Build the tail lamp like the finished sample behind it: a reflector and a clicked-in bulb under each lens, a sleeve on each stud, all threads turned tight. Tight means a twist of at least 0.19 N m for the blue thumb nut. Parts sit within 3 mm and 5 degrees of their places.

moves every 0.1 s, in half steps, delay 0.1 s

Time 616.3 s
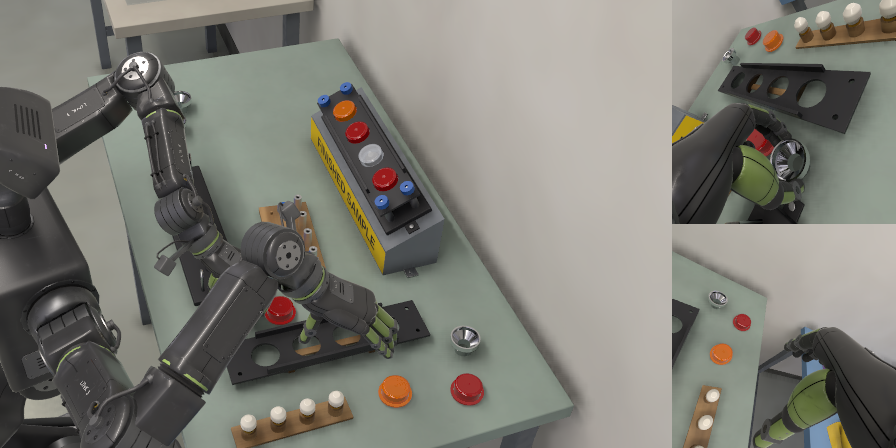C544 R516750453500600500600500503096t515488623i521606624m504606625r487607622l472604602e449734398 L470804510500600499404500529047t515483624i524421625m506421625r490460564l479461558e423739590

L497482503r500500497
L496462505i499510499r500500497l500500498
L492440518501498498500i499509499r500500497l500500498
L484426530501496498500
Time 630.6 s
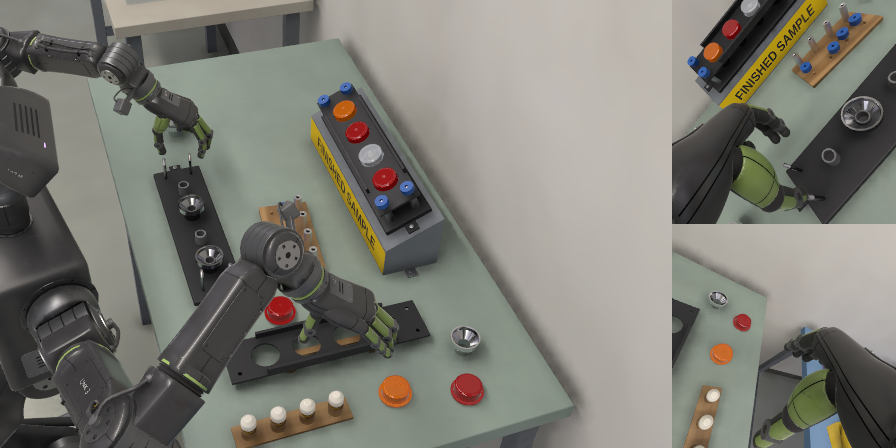C544 R515750453500600500600500503096t515488623i521606624m504606625r487607622l472604602e449734398 L434789605501600499400501494063t515492625i524414625m507414625r490460565l479462559e340755631

L475504591501464503500
L477508591500462500500
L477512591500462500500
L475512589502462501500
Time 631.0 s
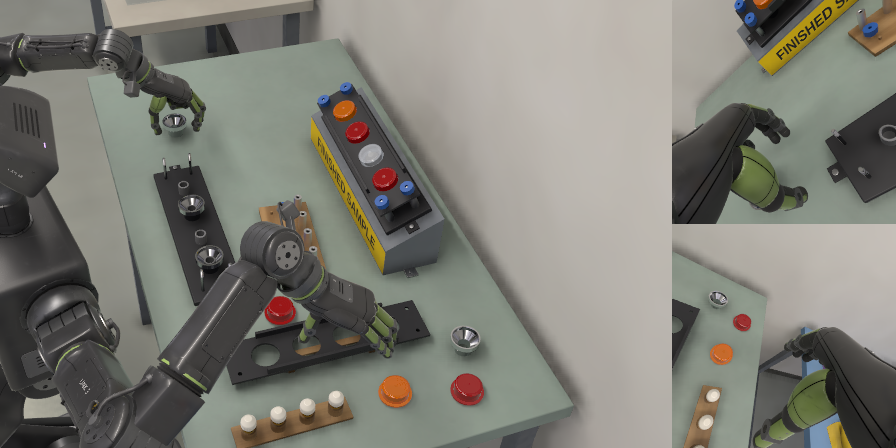C544 R515750453500600500600500503096t515488623i521606624m504606625r487607622l472604602e449734398 L429790624501600499406500466063t515492625i524414625m507414625r490459566l479461559e333760629

L477510585502464501500
L479510577500468500500
L485506558500476500500
L490504537502484501500
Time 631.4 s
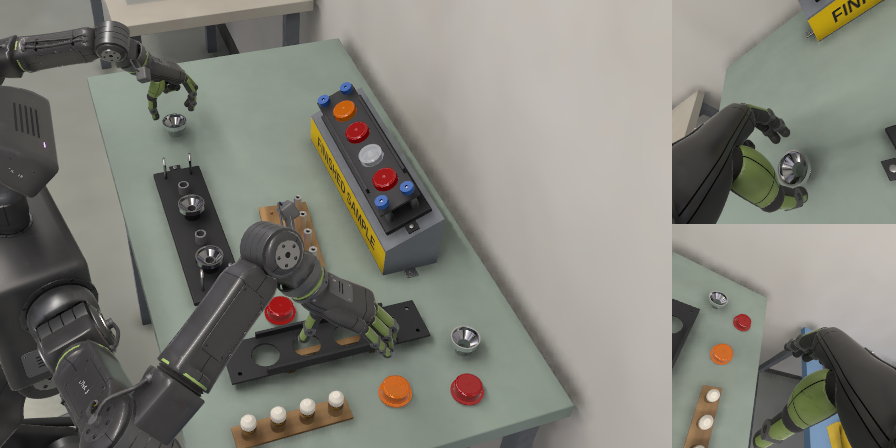C544 R515750454500600500600500503096t515488623i521606624m504606625r487607622l472604602e449734398 L424793642501600499417500444063t515492625i524414625m507414625r490459566l479461559e329763628

L496502520
L498500506500498500500
hold
hold
hold
